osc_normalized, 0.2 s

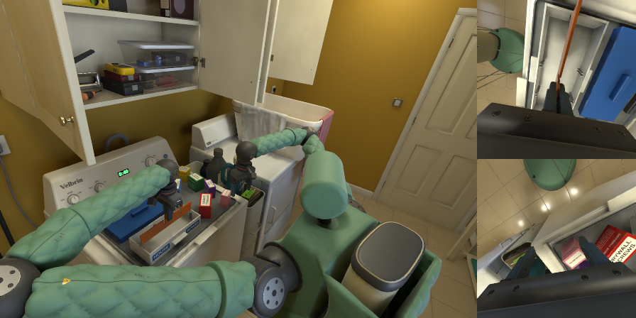R 485 -44 118, 0 0 -100, 0 100 0, 84. L 507 307 117, 0 0 -100, 96 28 0, 3. Base. Camera -169 602 785, 64 -60 -48, -64 -76 10

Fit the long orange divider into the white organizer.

[0.000, 0.000, 0.000, 0.000, 0.000, 0.000, -0.53, 0.001, -0.003, -0.012, 0.000, 0.000, 0.000, 1.00, 0.000, 0.000, 0.000]
